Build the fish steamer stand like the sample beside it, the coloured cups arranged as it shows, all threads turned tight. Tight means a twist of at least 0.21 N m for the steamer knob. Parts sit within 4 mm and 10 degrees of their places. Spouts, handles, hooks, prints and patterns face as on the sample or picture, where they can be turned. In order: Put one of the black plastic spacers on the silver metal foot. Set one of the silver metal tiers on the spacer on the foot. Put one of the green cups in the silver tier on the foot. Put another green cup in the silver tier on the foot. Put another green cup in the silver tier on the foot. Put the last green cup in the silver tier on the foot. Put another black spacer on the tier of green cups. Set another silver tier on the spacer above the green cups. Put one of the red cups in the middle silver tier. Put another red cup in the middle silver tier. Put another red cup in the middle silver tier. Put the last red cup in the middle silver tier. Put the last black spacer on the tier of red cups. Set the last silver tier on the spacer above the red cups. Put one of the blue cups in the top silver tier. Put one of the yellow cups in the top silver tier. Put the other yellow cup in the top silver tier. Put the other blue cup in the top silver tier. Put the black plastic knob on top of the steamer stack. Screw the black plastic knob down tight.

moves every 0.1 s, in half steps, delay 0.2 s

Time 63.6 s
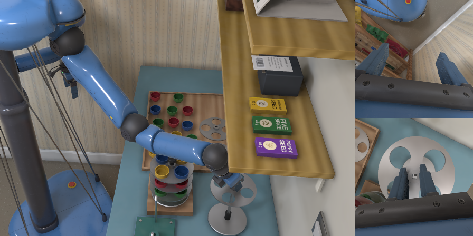C541 R563764471541587528557500418024e476730501 L385808648500600500449500586094e313748613

R502504501
R502506501
R499508502
R497510501
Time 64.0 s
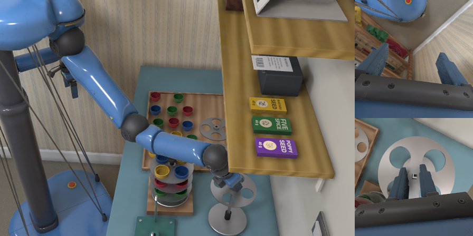C541 R563765471541587529557500418024e476730501 L385808648500600500449500586094e313748613

R498510499
R500508500
R500508500
R500510500
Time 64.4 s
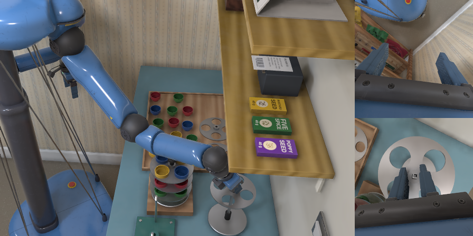C541 R563768471541587529557500418024e476731501 L385808648500600500449500586094e313748613

R498510499
R498508499
R500508500
hold
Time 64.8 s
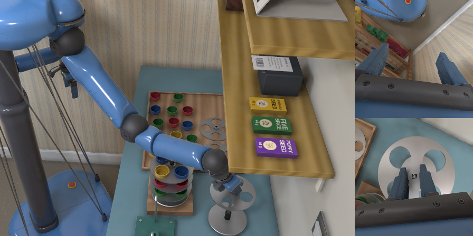C541 R563770471541587529557500418024e476731502 L385808648500600500449500586094e313748613

hold
R498516499
R497538501
R499554502
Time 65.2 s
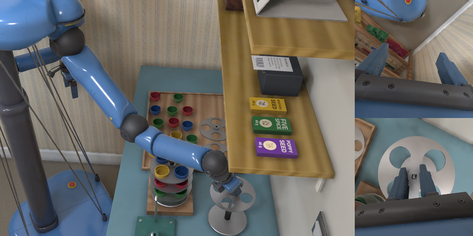C541 R563771471541587528557500418024e476731502 L385808648500600500449500586094e313748613

R500560500
R498564499
R498562499
R498556499
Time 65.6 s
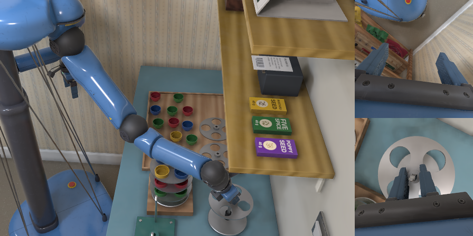C541 R563784471541587529557500418024e475732502 L385808648500600500449500586094e313748613

R498546499
R498532499
R498520499500500500510
R500508500
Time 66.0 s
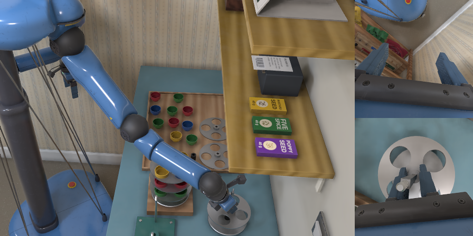C541 R563796471541587529557500418024e476731502 L385808648500600500448500586094e313748613

hold
R499498502
hold
hold
